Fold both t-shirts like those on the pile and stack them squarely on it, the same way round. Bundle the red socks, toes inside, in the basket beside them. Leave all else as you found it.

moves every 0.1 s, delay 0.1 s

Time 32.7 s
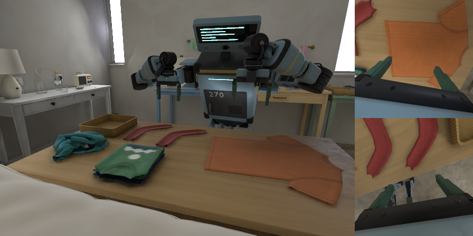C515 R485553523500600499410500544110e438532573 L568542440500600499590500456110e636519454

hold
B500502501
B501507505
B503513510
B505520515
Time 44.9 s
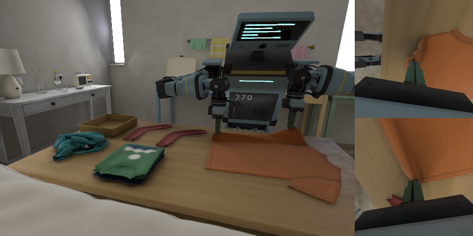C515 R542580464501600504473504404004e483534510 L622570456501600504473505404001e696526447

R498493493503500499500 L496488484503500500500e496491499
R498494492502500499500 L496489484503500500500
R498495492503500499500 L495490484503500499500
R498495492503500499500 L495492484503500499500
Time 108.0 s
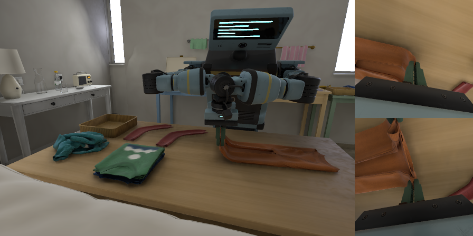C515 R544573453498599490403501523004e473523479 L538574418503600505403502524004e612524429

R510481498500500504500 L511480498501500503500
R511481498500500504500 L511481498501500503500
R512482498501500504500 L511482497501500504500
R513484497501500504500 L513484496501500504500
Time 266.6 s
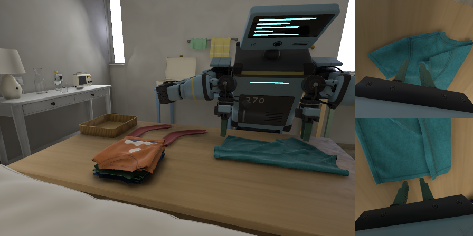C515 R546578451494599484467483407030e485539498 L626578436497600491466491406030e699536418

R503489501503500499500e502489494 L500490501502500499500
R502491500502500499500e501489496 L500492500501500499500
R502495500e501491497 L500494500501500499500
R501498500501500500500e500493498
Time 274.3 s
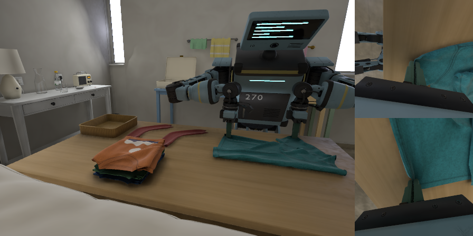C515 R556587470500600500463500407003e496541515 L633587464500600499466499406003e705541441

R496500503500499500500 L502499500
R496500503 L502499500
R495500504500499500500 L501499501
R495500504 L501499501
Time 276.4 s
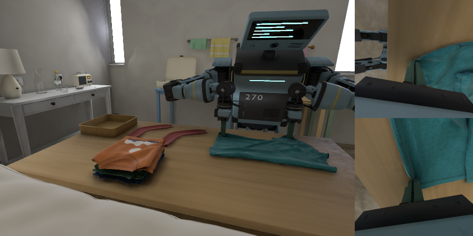C515 R551587474500600500467500406003e492540521 L629588468500600500465500406003e700543440

hold
L500500500500500500507
hold
L500499500500500500511
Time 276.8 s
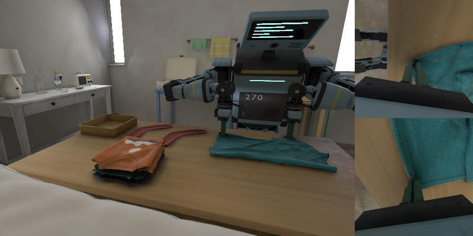C515 R551587474500600500467500406003e492540521 L629588468500600500465500406009e700543440

hold
L500499500500500501510
L500499500
L500499500
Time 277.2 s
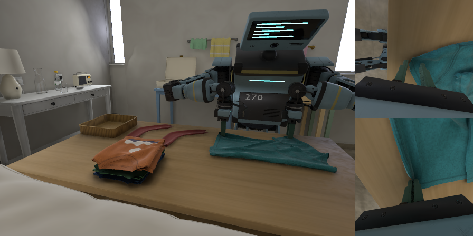C515 R551587474500600500467500406003e492540521 L629587468499600500465500406030e700543440

L500499500
hold
hold
L500494500
L500488499500499499503
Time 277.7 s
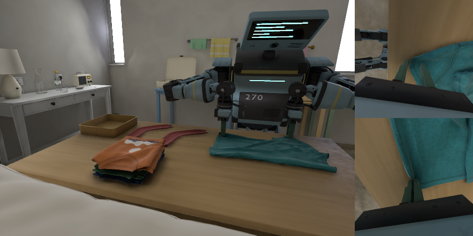C515 R551587474500600500467500406003e492540521 L629587468499600500465500406030e700542440

L499481498
L498478495e497479495
L497482492e499479496
L496487489
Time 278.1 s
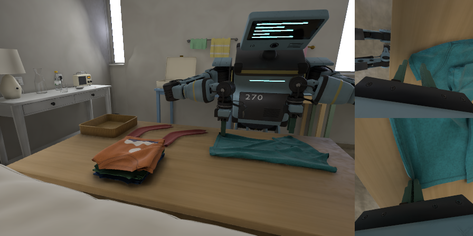C515 R551587474500600500467500406003e492540521 L629579467500600500466500406033e699535438

L494491484500499500500
L492493478500498500503
L491495475
L490496474500499500500
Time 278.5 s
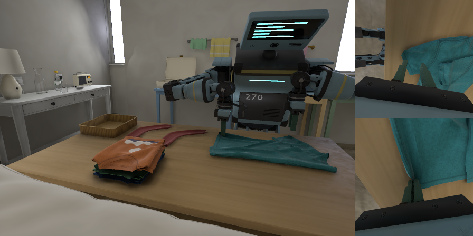C515 R551587474500600500467500406003e492540521 L626575460500600500468500405036e698533438

L490498474500498500500
L491499476500497500500
L491502477500496500500
L490505478499496500500
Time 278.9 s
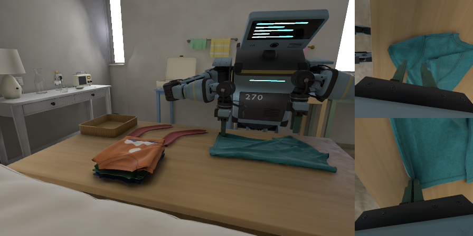C515 R551587474500600500467500406003e492540521 L622574449500600501470501405036e696532438

L491507481499496500500
L493507485500496500500
L495506489
L497504493500499500500
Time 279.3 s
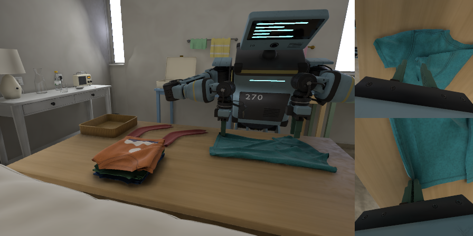C515 R551587474500600500467500406003e492540521 L618577441501600501476501403036e693533437

L498502496
hold
hold
hold
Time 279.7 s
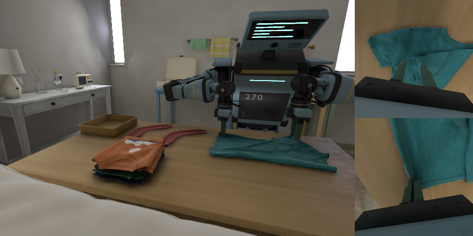C515 R551587474500600500467500406003e492540521 L617578438501600501477501403036e693533437

L500503500
L501508501499499501500
L501514501
L501517500500500500497e503505501
L501517500500500500500
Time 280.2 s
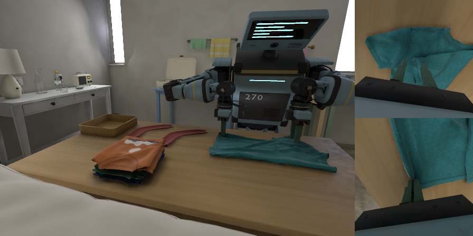C515 R551587474500600500467500406003e492540521 L617582439500600500478500403036e694536438

R499500500 L501514501
L501511501
L500507500
hold
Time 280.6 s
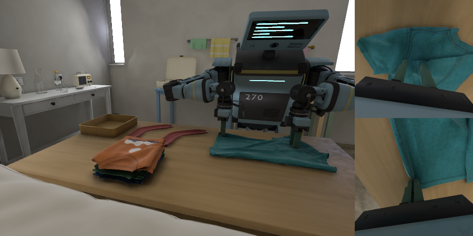C515 R551587474500600500467500406003e492540521 L618587439500600500478500402033e694538438

hold
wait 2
L500501500
hold
L500501500
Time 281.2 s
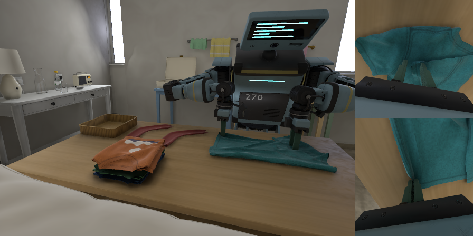C515 R551587474500600500467500406003e492540521 L618588439500600500478500403033e694538438

L500501500
L500502500
L500502500
L500502500
hold
